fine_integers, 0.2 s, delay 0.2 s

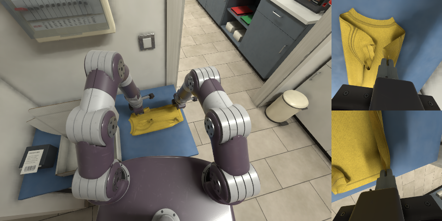R 553 -75 33, 36 8 -93, 90 24 37, 3. L 467 153 80, 15 -2 -99, 96 25 14, 4. Base. Head 0 58. Camera 13 0 825, 53 0 -85, 0 -100 0
55290,-7513,3342,17526,22777,4234,344,46654,15278,8039,18356,23771,1108,357,0,0,0,1,10117

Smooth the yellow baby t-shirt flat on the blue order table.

54324,-7777,3286,17144,22258,5116,0,43404,14313,7125,18131,23491,1256,606,-4,-2,-5,-4,10116
